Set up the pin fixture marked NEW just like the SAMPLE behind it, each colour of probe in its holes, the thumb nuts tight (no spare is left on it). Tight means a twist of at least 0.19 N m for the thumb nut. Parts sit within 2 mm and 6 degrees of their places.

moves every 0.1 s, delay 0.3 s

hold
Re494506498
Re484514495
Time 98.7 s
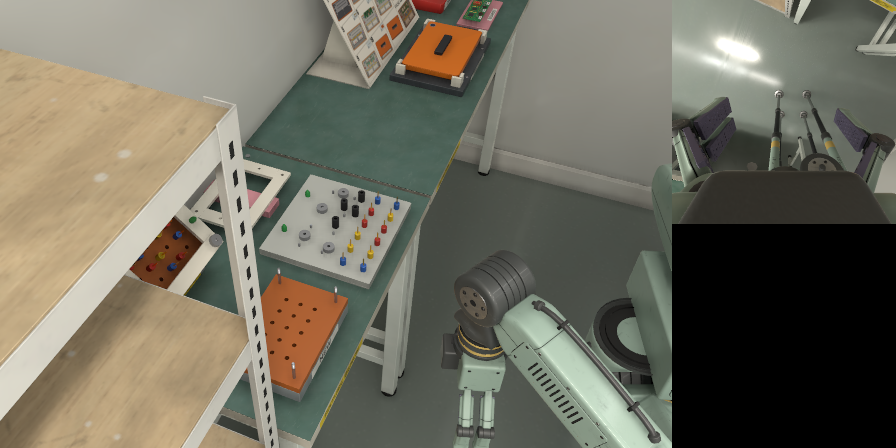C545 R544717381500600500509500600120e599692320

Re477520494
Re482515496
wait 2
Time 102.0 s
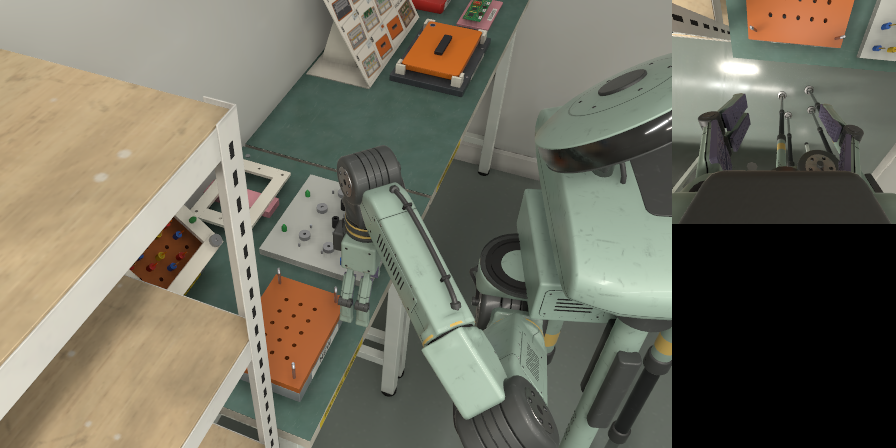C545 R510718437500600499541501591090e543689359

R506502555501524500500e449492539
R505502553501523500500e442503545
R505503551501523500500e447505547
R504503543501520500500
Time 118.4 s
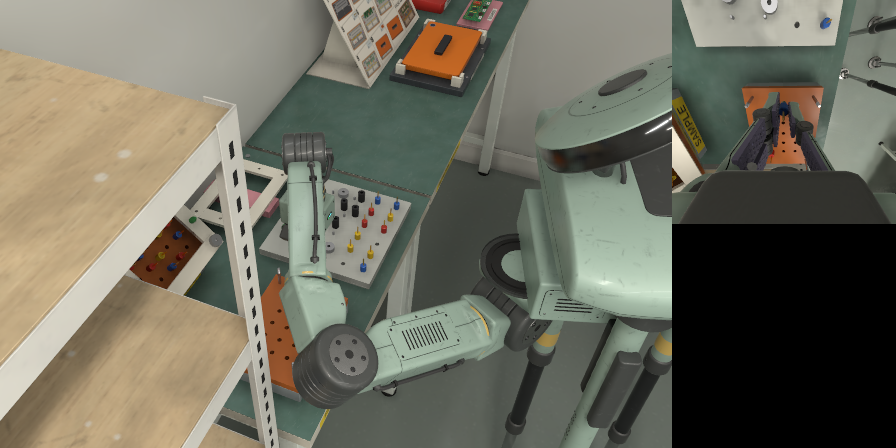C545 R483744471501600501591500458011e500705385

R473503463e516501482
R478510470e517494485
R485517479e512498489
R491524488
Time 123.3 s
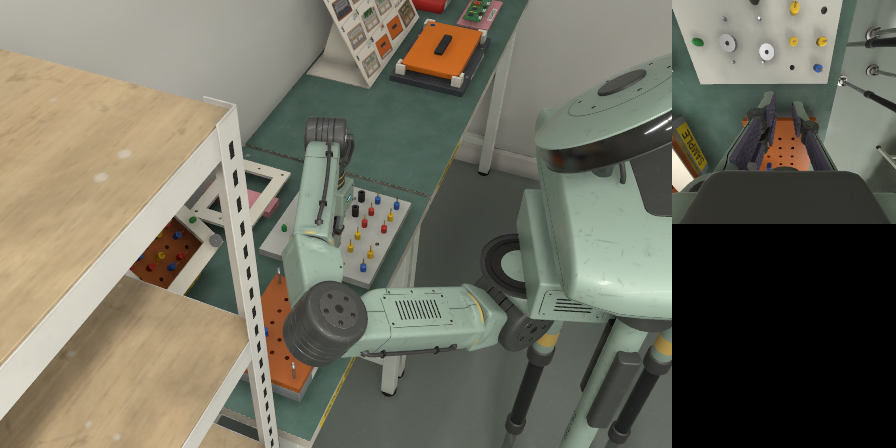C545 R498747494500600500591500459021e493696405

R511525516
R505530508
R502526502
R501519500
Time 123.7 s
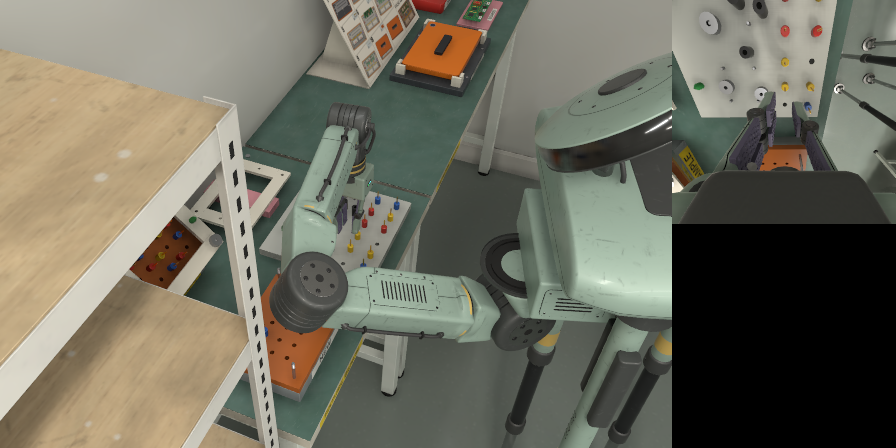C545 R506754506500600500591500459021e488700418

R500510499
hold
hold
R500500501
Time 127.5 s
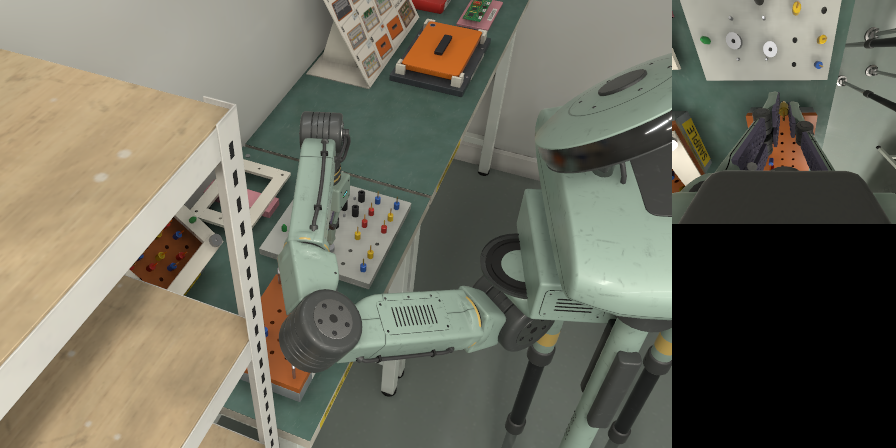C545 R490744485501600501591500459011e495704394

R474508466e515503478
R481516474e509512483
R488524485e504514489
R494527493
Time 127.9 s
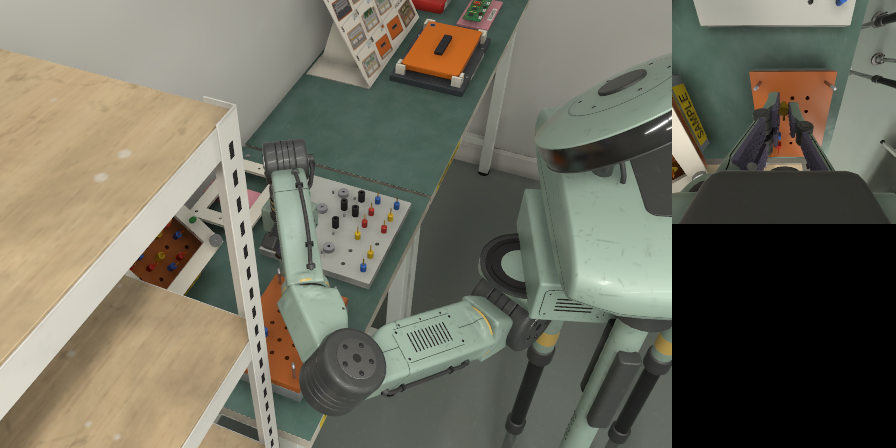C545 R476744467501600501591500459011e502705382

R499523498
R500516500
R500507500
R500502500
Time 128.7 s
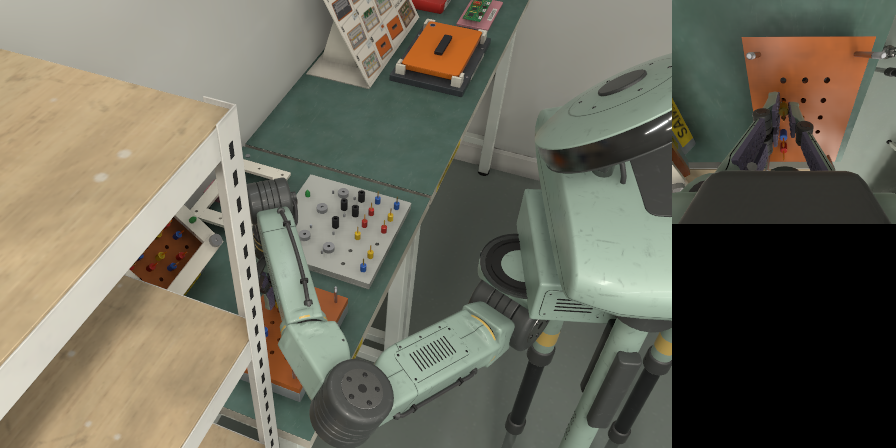C545 R472757461500600500591500459011e503712378

R500501501
R500503501
R500504500
R500505500
R500505500
R500505500
R500505500
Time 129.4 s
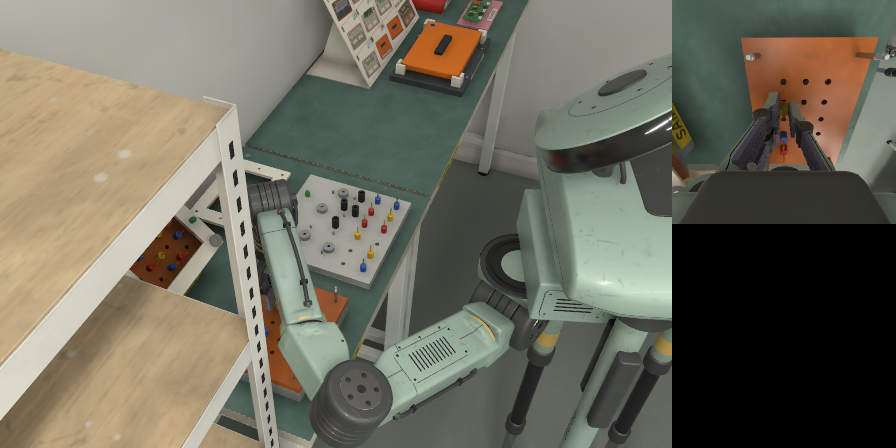C545 R472758461500600500591500459011e503713378

R500505500
R500505500
R500504500
hold
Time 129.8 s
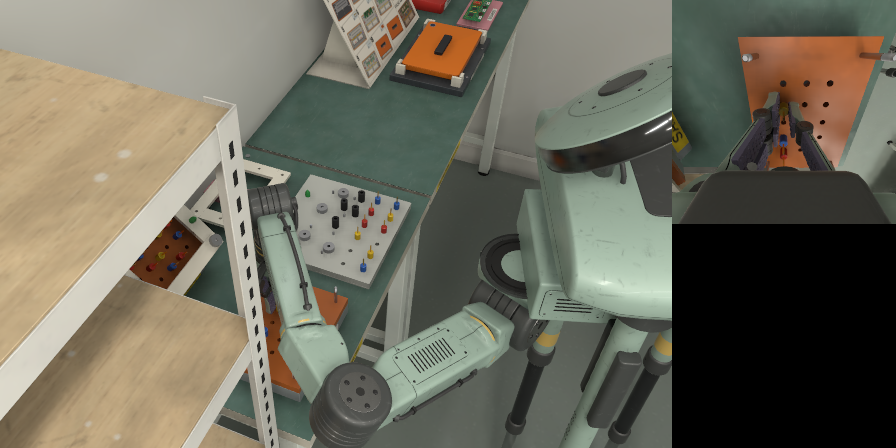C545 R472761461500600500591500459011e503714378

hold
R500501500500500500510
hold
hold
hold
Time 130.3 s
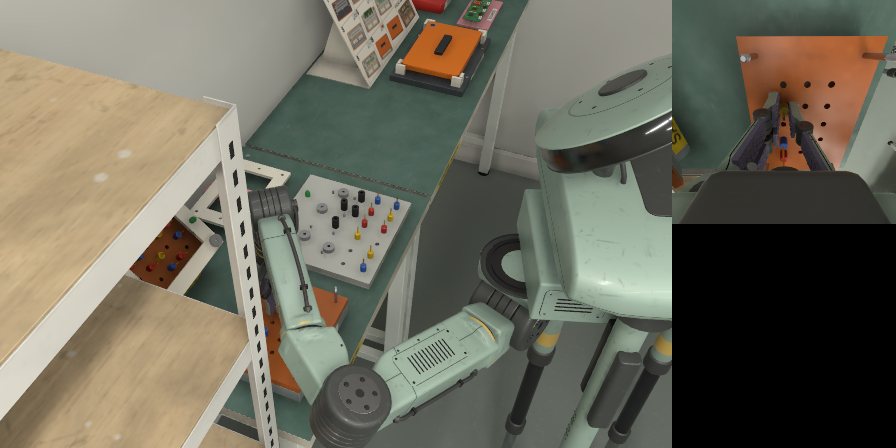C545 R472761461500600500591500459011e503714378

R500497500
R500491500e501493501
R501480501e502486502
R502468502e501483505
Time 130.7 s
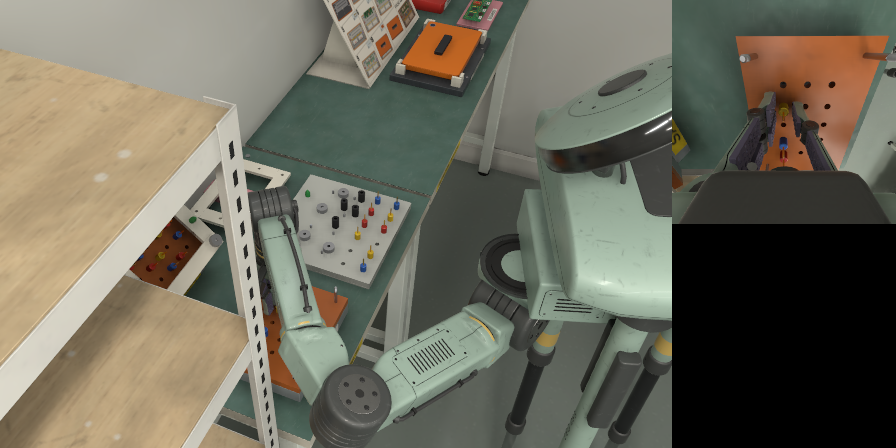C545 R472762461500600500591500459021e503714378

R508468509e498482510
R518476521e494483515
R528488532e490485520
R533496537e488487524
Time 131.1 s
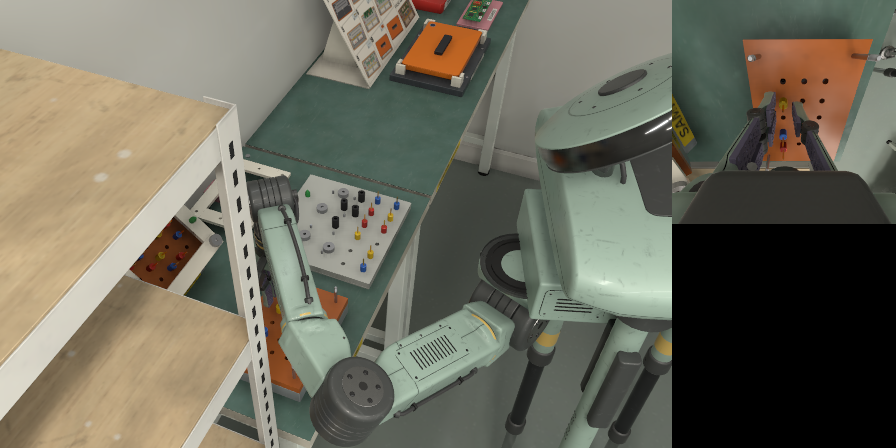C545 R473752462500600500591500459021e503708379

R536499540e486487528
R535500539e486488530
R535500540e487487533
R535501539e488487536
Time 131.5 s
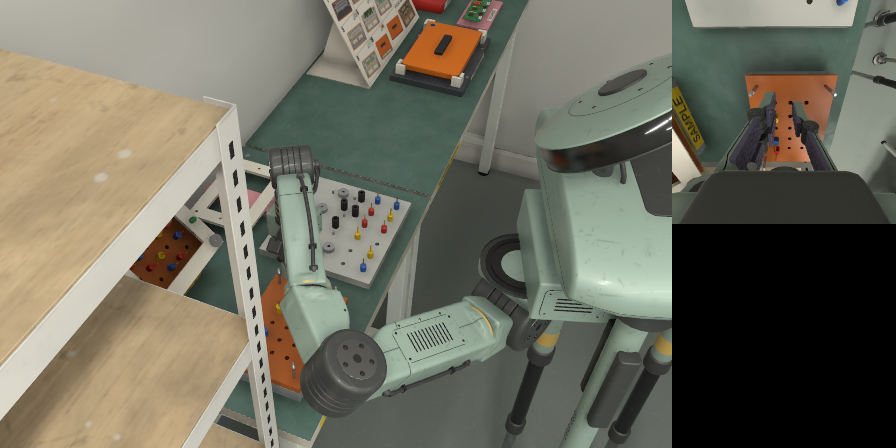C545 R484747475500600500591500459021e498702389

R535500539e487491539
R535500539e483502544
R535501540e484504547
R536501541e488499549
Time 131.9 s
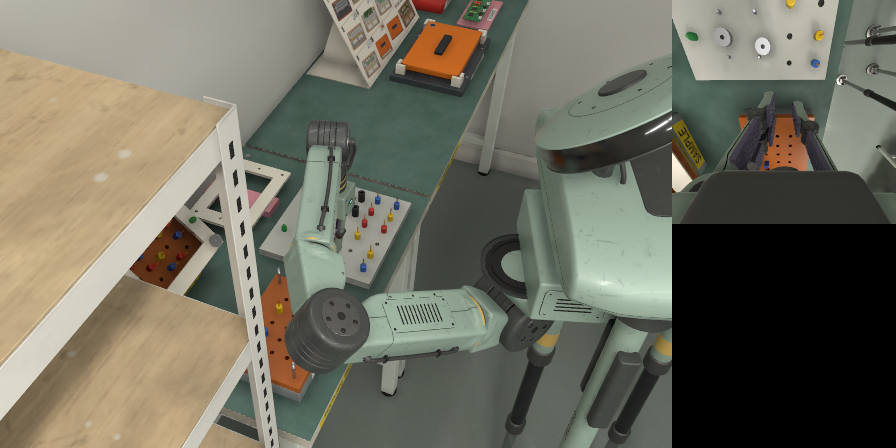C545 R499747492500600500591500459021e493696405

R534501538e490504549
R531503535e492507547
R526510530
R519519521
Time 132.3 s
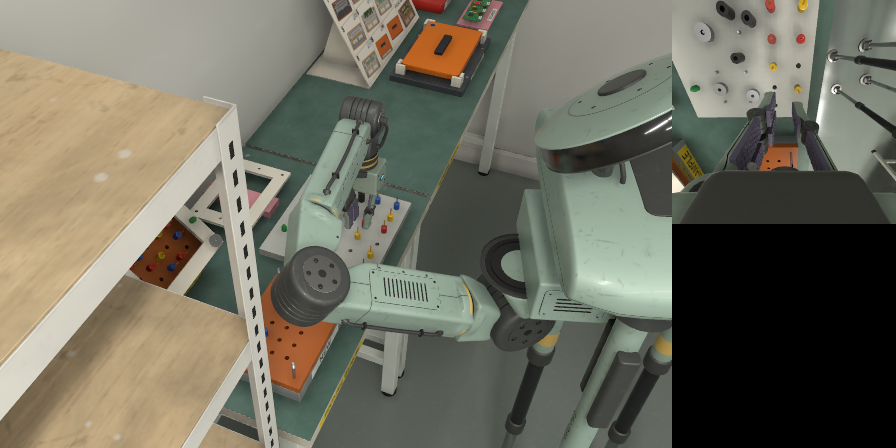C545 R514748508500600500591500459021e488697425

R512526512
R505529506
R501525502
R501517500
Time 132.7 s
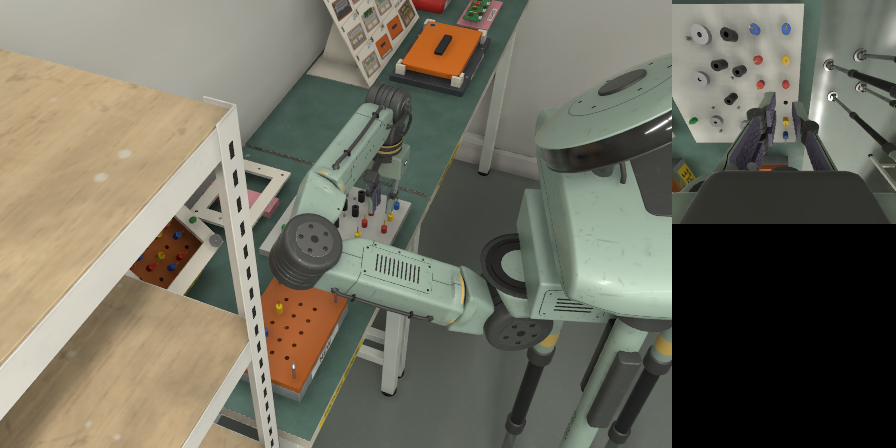C545 R524753519500600500591500459021e486700438

R500509500
R500504500
hold
hold
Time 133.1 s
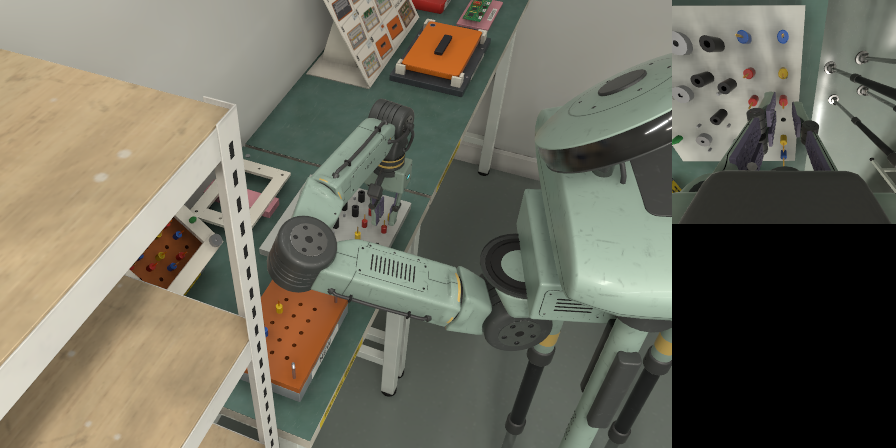C545 R525762520500600500591500459021e485704439

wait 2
R500506500e500500500
R500511500e500501500
R499513499
R500511500
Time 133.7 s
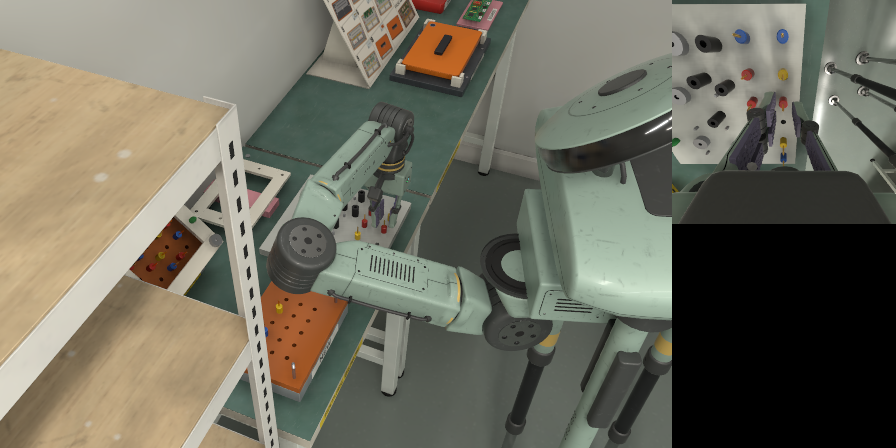C545 R525763520500600500591500459021e485704439

R500507500
hold
hold
R500499500500500500479
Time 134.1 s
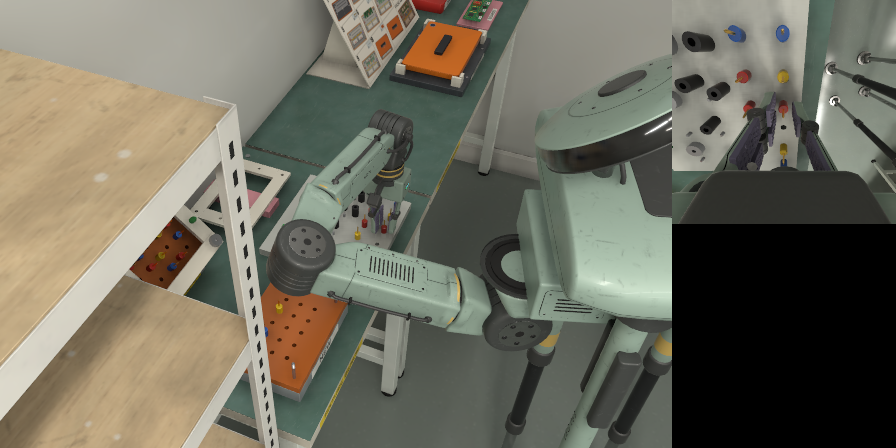C545 R525768520500600500591500459021e484706439

hold
R500500500
hold
hold
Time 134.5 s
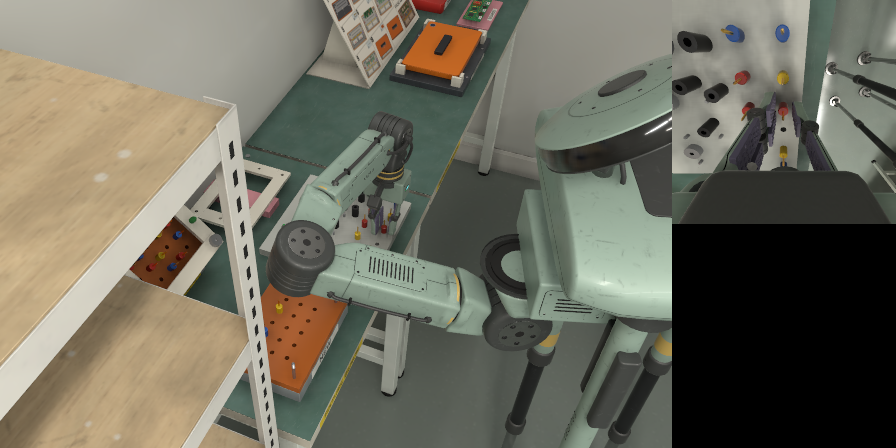C545 R525768520500600500591500459018e484706439

hold
hold
hold
hold
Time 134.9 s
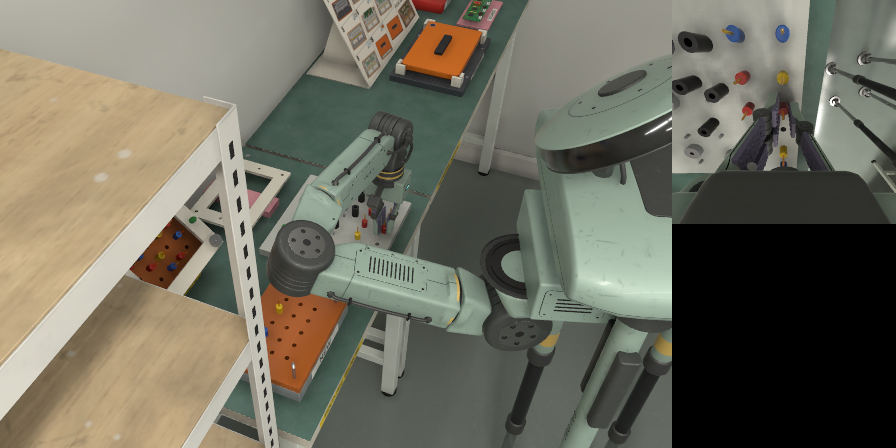C545 R525768520500600500591500459010e484706439

hold
R500494500
R500486500
R500473500
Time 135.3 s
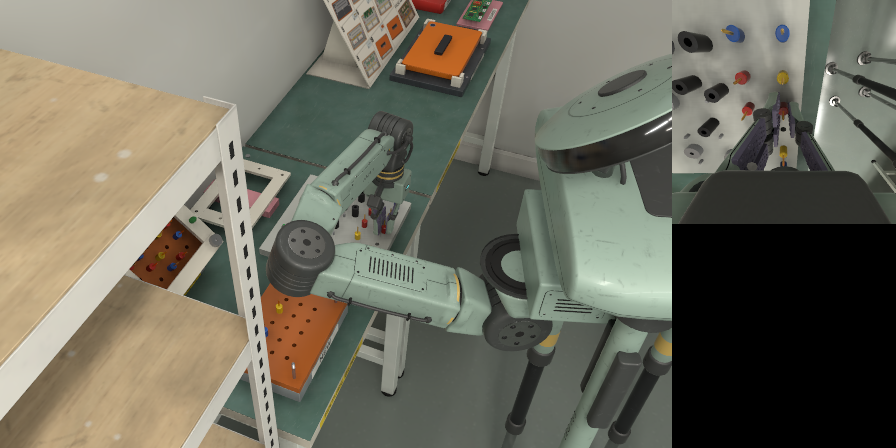C545 R525768520500600500591500459010e484706439

R499463500e506482498
R496458496
R492459491
R482469481
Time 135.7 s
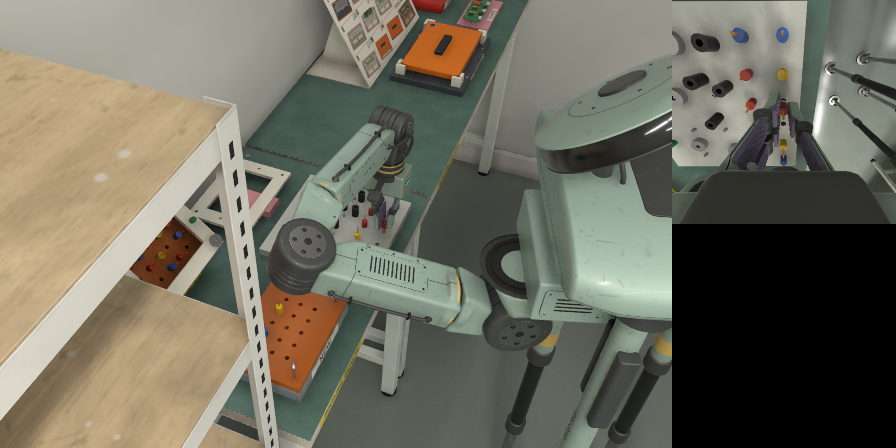C545 R525760520500600501591500459010e486702438

R472480472
R466491465e501507457
R463497461e503509454
R463500461e505511455
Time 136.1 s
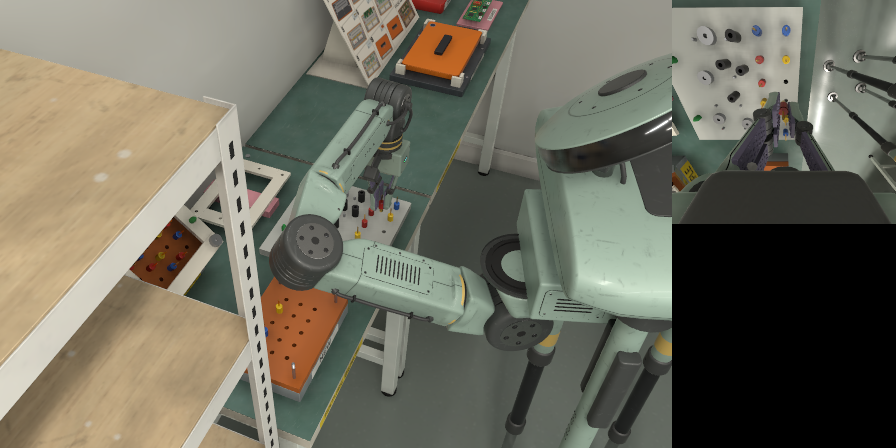C545 R520745515500600501591500459010e487699429

R462501460e507514457
R463501461e510511459
R463500461e517498458
R463500461e518497461
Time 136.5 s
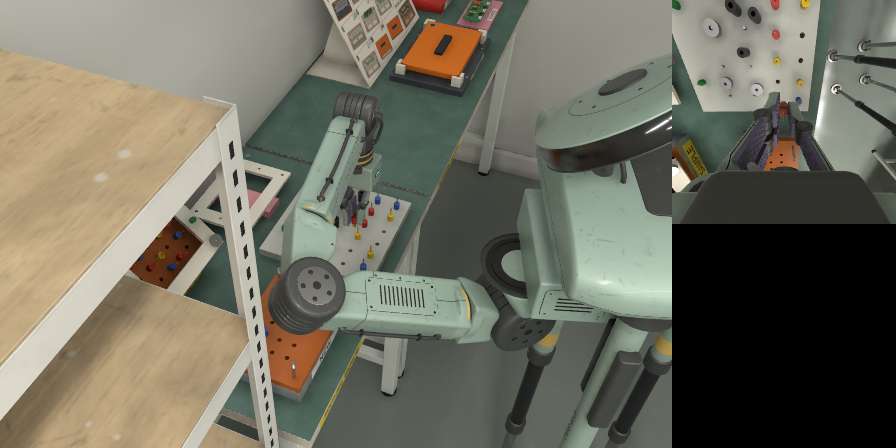C545 R504744499500600501591500459010e489704409

R464500462e517500466
R466502464e519495470
R469503467e518494475
R476509474e511504481
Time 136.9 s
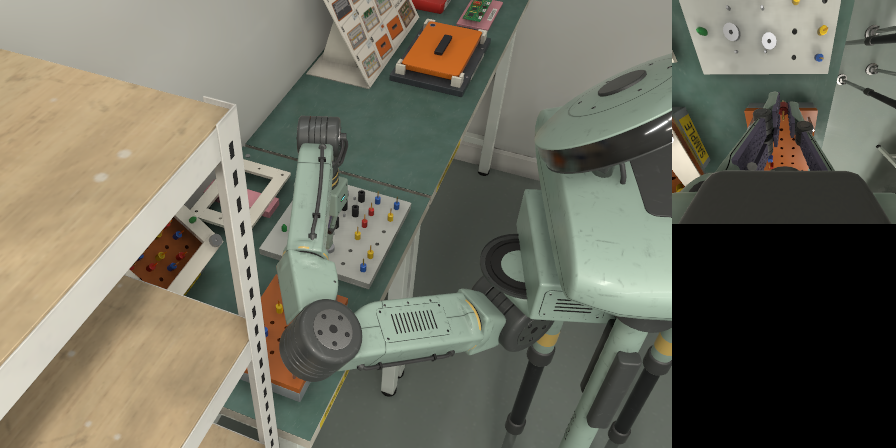C545 R489744482501600501591500459010e495705393

R482518481e505512486
R490524490e502512491
R496525496
R499521499
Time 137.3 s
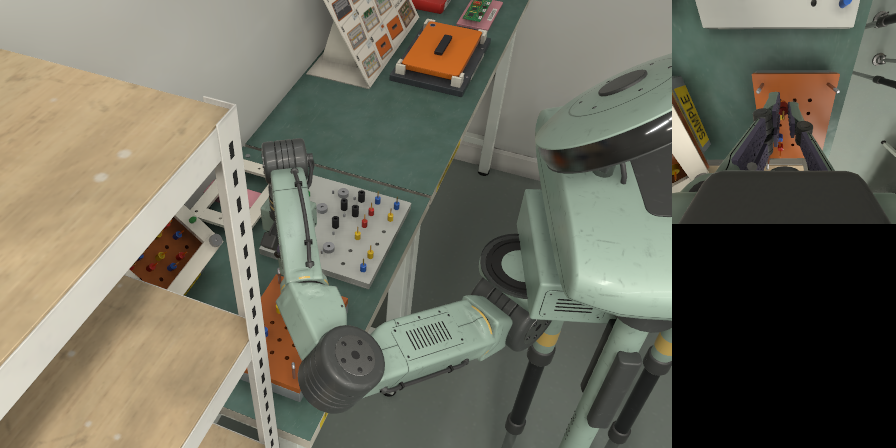C545 R477747470501600501591500459010e500706384

R500514500
R500507500
R500502500
hold
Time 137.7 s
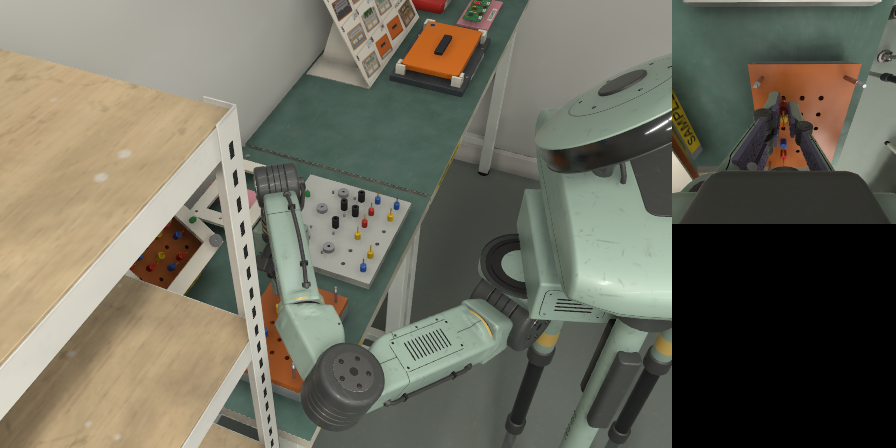C545 R475756468500600500591500459010e500710383

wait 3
R500501500
R500502500
R500504500
R500505500
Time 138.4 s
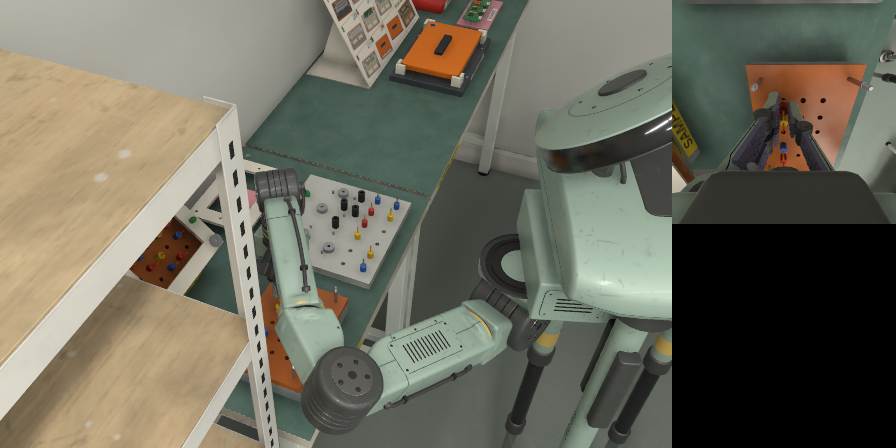C545 R475757468500600500591500459010e500711382

R500505500
R500505500
R500505500
R500505500
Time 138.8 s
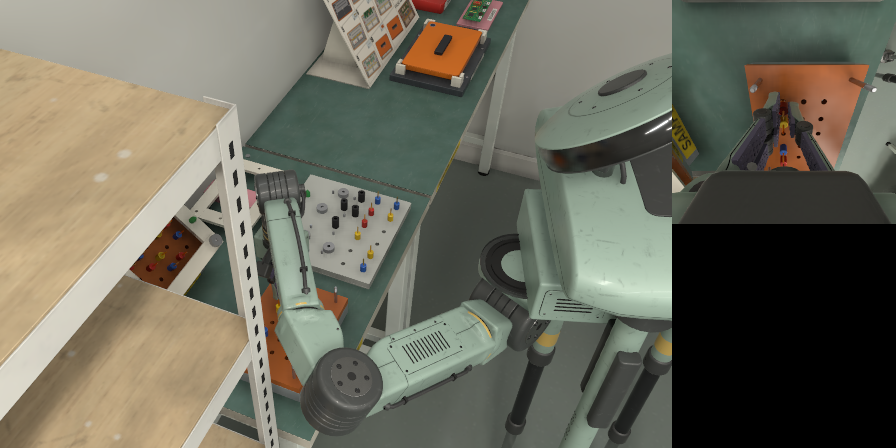C545 R475759468500600500591500459010e500712382

R500505500
R500504500
hold
R500501500
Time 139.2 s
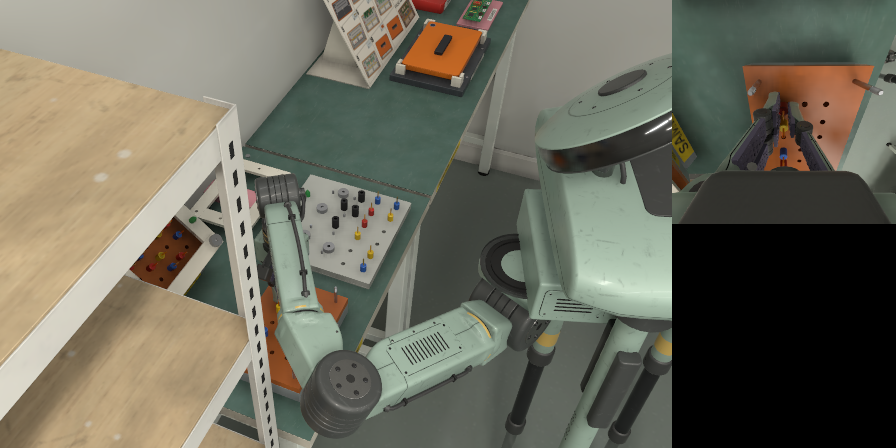C545 R475761468500600500591500459010e500713382

hold
hold
R500501500500500500511
hold
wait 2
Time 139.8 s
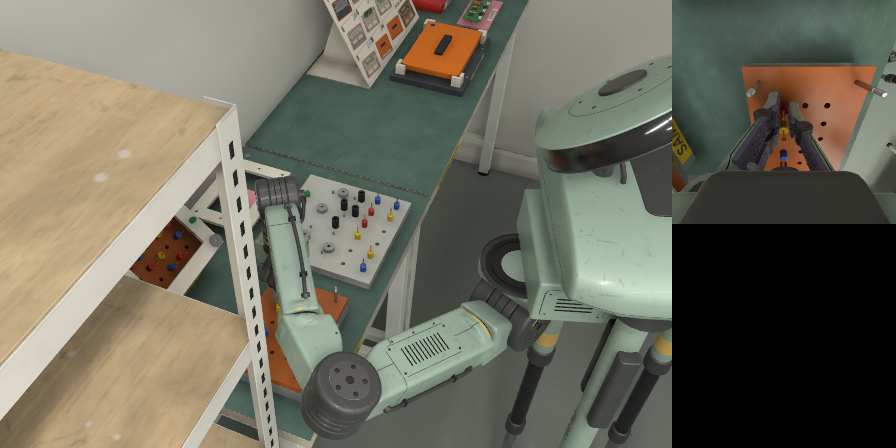C545 R475761468500600500591500459010e500713382

hold
hold
R500497500
R500490500
R501480501e502487502
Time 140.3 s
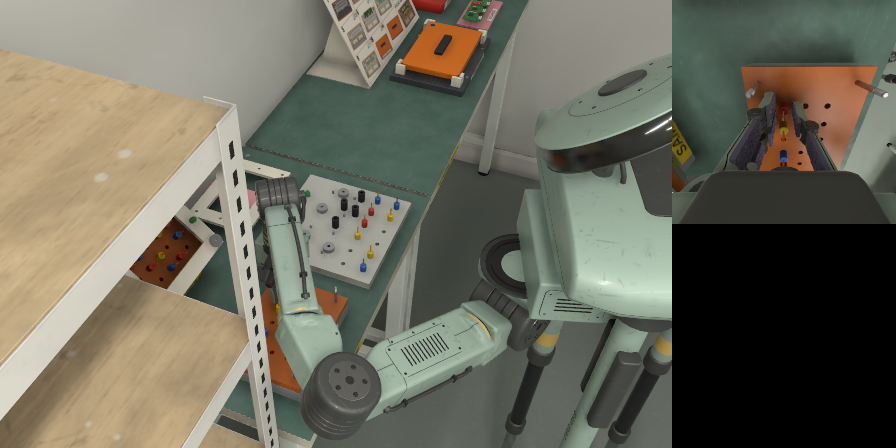C545 R475762468500600500591500459021e500713382

R502469502e502481505
R507468511500501500500
R516476524500502500500
R525488536500503500500
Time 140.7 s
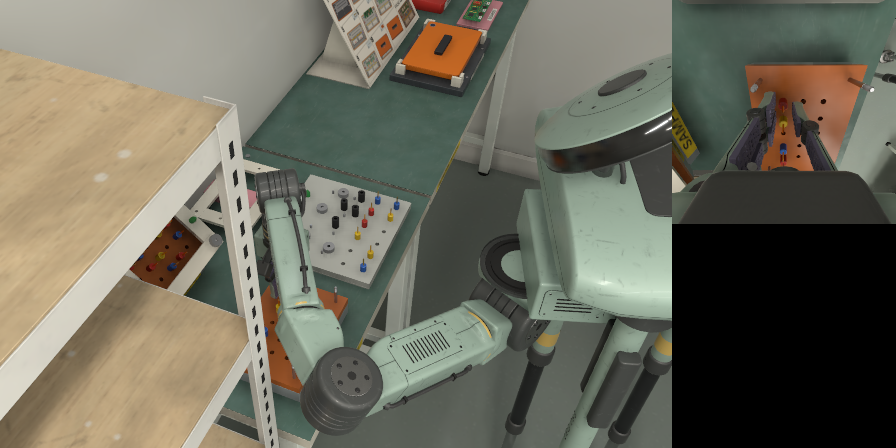C545 R475754468500600500591500459021e500709383

R529496542500504500500e485488533
R530499544500504500500e486486537
R531500545500504500500e486487539
R530500543500503499500e487490540
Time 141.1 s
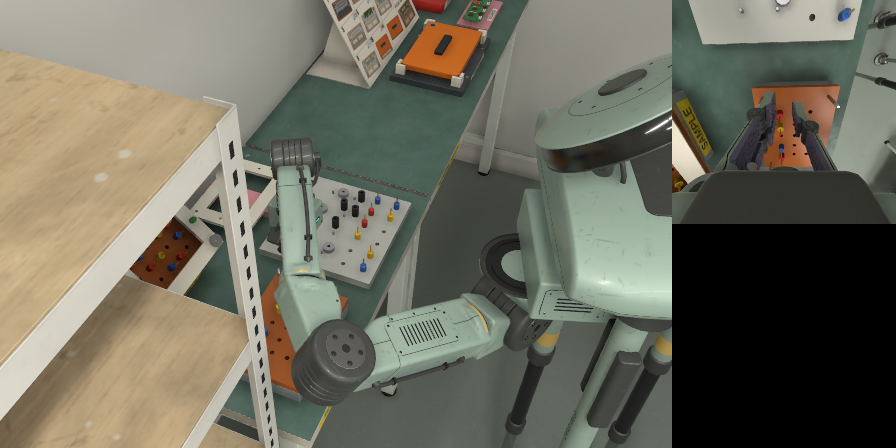C545 R484747481500600500589500455021e496703393

R531500545500504499500e488491544
R531500545501504500500e491491545
R531500544501504500500e493492545
R530501542501504500500e492500547
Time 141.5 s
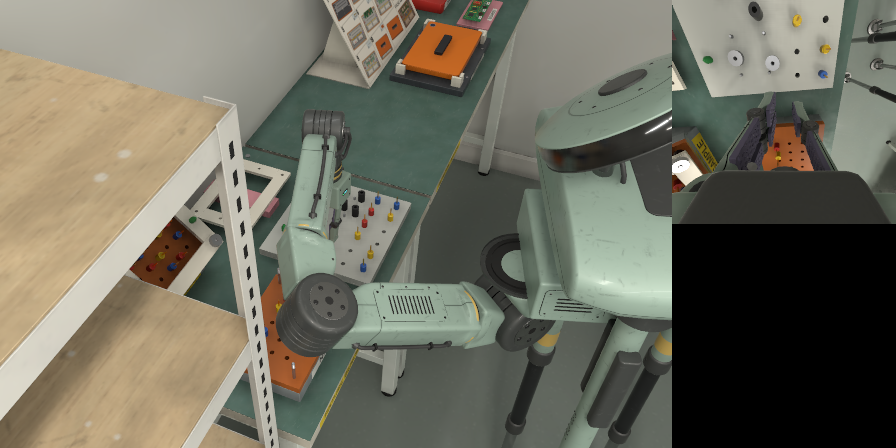C545 R497747500500600499587500451021e490698411

R527503540501504500500e490512548
R523510534500503500500
R517519525
R511526515
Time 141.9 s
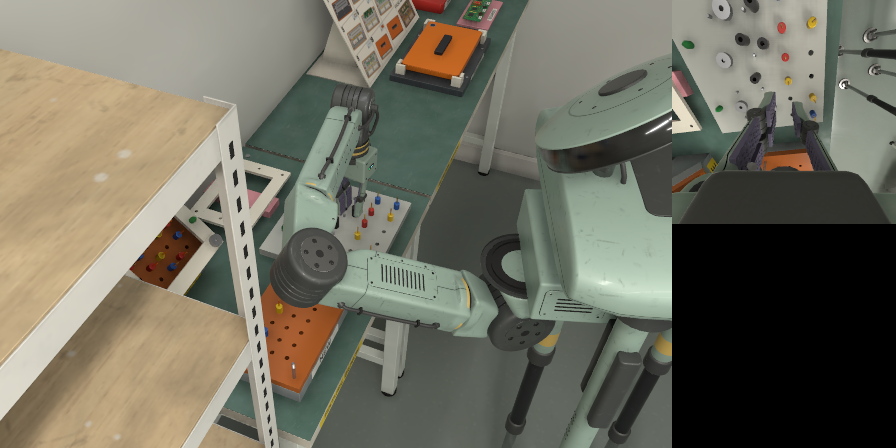C545 R509748517500600500584500446021e487698430

R504529507
R501526502
R500518500
R500509500501500500500
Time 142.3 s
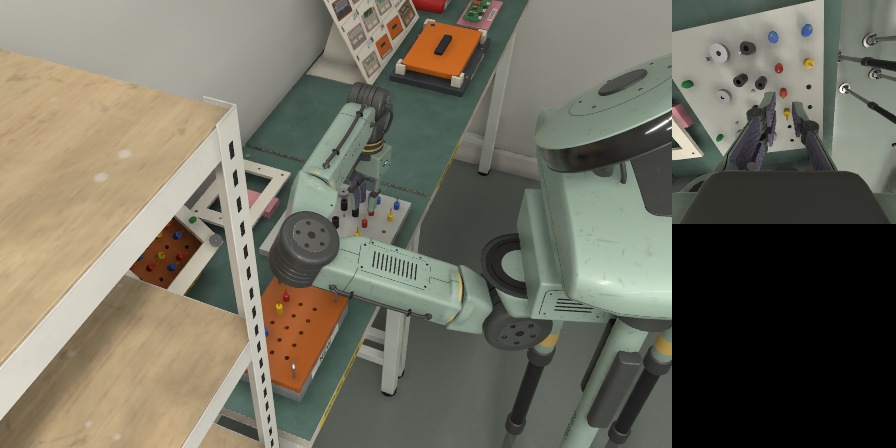C545 R515757525500600499583500445021e485703440

R500504500
Re501497499
hold
hold
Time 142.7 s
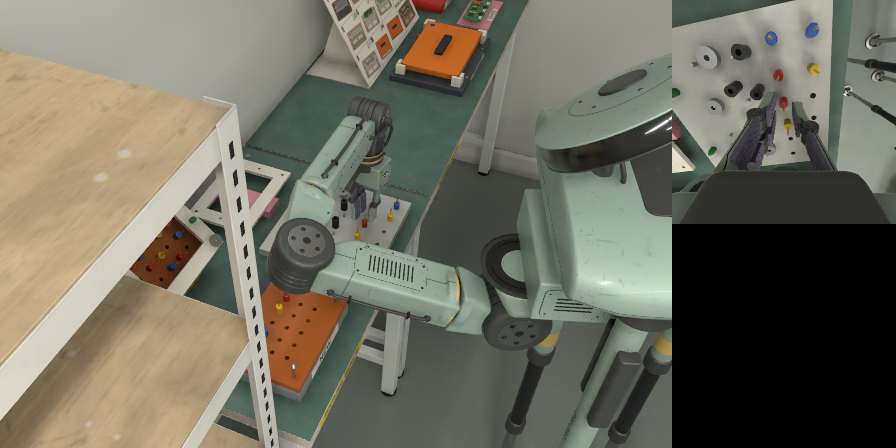C545 R515763525500600500583500445021e484706440

hold
R500506499
R500511499
R500514500
R500511500
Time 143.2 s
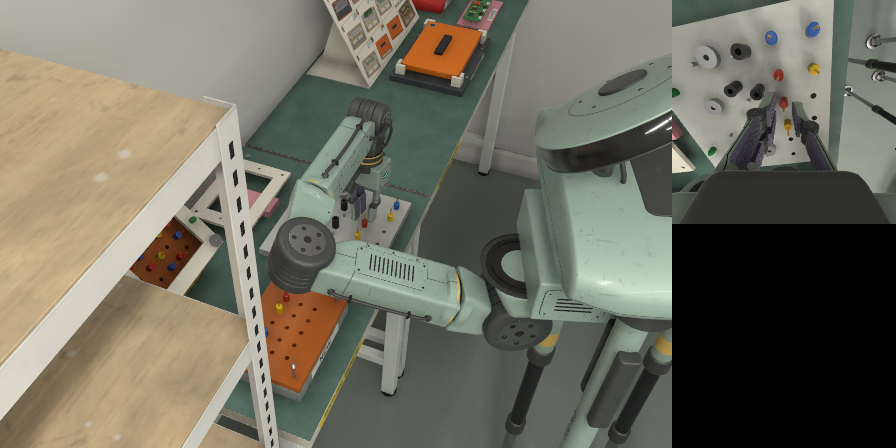C545 R515763525500600500583500445021e485705439

R500506500
hold
R500500500
R500500500500500500479
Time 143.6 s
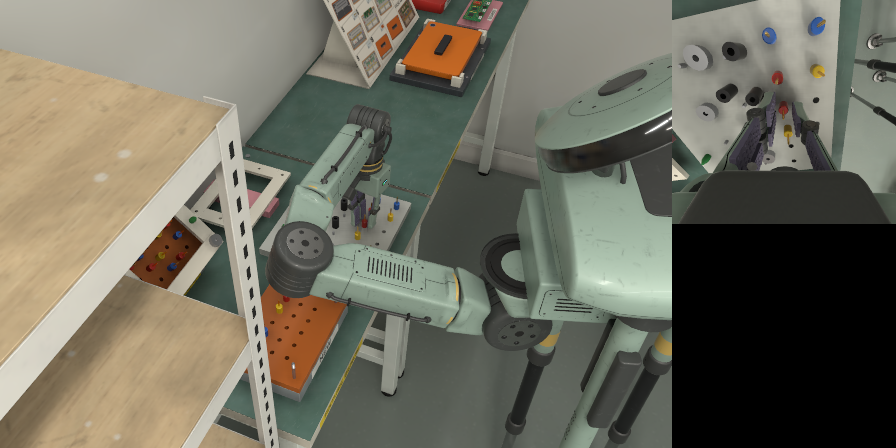C545 R515768524500600500583500445021e484708439

hold
hold
hold
hold
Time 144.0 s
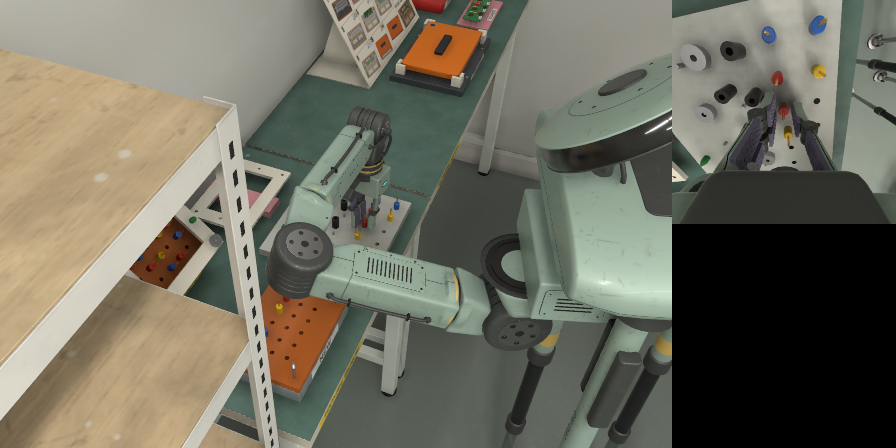C545 R514768524500600500583500445014e484708439

hold
hold
hold
hold
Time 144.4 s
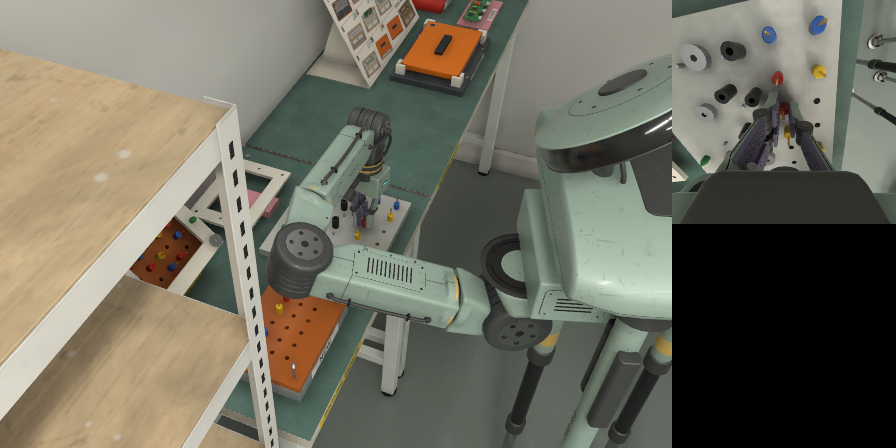C545 R514768524500600500583500445010e484708439

hold
R500493500
R500484500
R500471500e504486499
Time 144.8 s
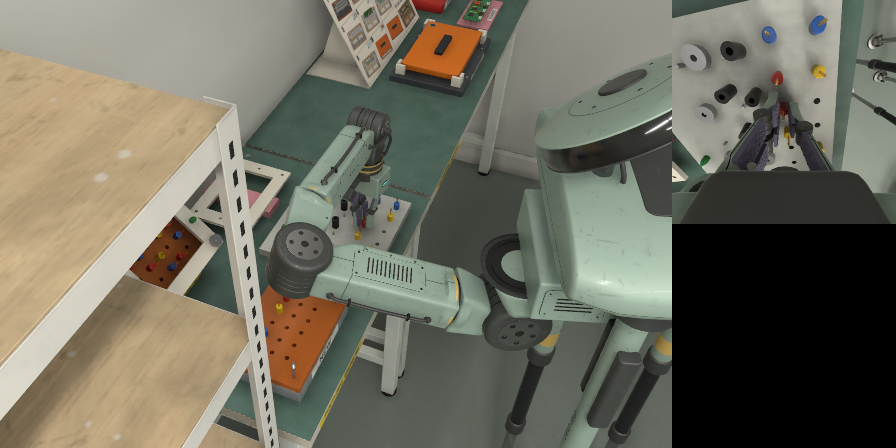C545 R514768524500600500583500445010e484708439

R500461499e506481498
R497457494e507479493
R493459486
R486471473500499499500
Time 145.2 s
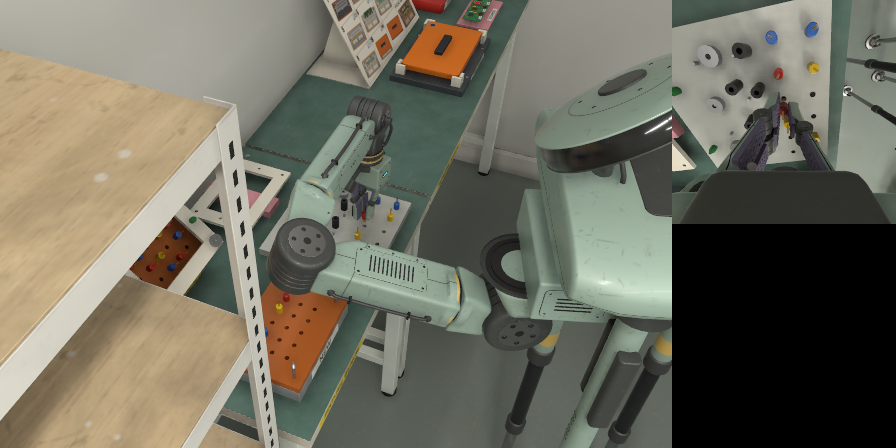C545 R514757524500600500583500445010e485703439

R479483460500497499500
R475494452499497500500e504504449
R474499451499497500500e507506448
R474500449499497500500e509509447
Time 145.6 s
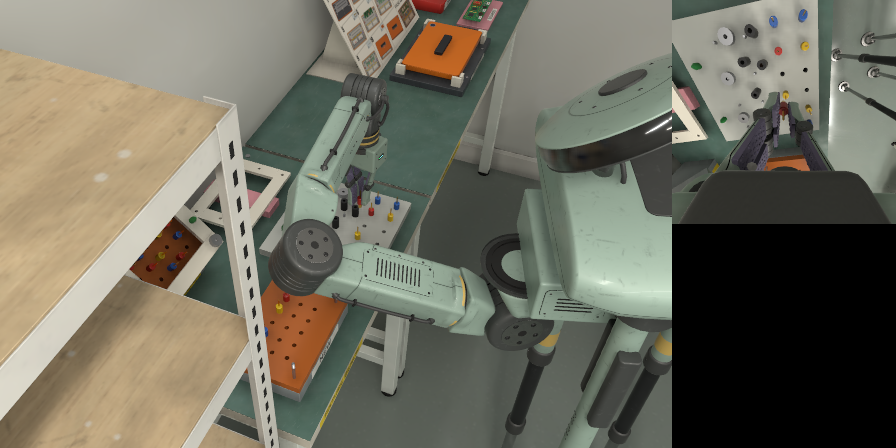C545 R509744514500600501584500446010e487699427

R474500448499496500500e511513448
R474500449499496500500e514513450
R474501449499497500500e522503451
R473501449499497500500e528496451
